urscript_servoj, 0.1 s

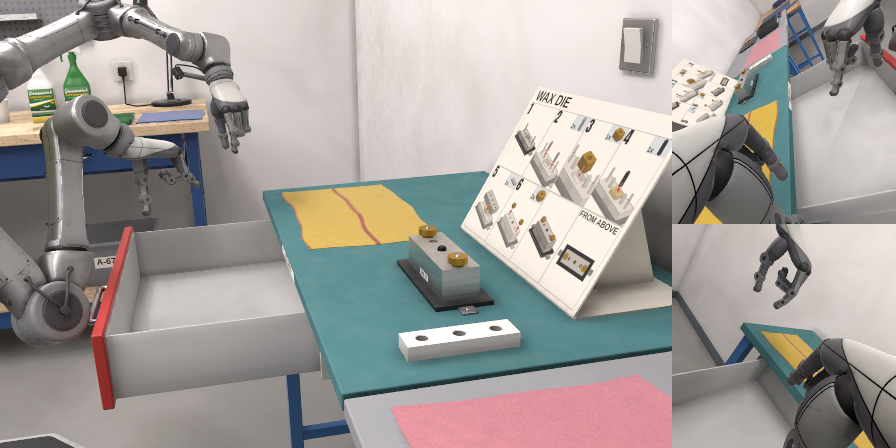R joints 28 8 -36 144 7 -109 26, 488 -32 933, 22 12 -97, 84 48 25, 72, tips 9 -10 133, 16 108 135, 7 47 81, -11 43 72. L joints 99 71 -95 112 117 -40 -20, 618 172 983, 0 0 -100, -33 94 0, 24, tips 14 -23 134, 16 -79 136, 7 -47 80, -11 -44 71. Torso joints 640. Base. Camera 561 -1380 1278, 18 94 -31, 98 -20 -4
servoj([0.4888, 0.1460, -0.6250, 2.5153, 0.1298, -1.9106, 0.4569]) # right
rq_move(79) # right
set_thumb([0.009, -0.010, 0.133]) # right
set_index([0.016, 0.108, 0.135]) # right
set_middle([0.007, 0.047, 0.081]) # right
set_ring([-0.011, 0.043, 0.072]) # right
servoj([1.7358, 1.2334, -1.6553, 1.9575, 2.0496, -0.6977, -0.3475]) # left
rq_move(196) # left
set_thumb([0.014, -0.023, 0.134]) # left
set_index([0.016, -0.079, 0.136]) # left
set_middle([0.007, -0.047, 0.080]) # left
set_ring([-0.011, -0.044, 0.071]) # left
set_torso([0.640])
set_base([0.000, 0.000, 0.0000])

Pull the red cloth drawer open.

set_index([0.017, 0.112, 0.135]) # right
set_base([0.004, 0.006, 0.0000])
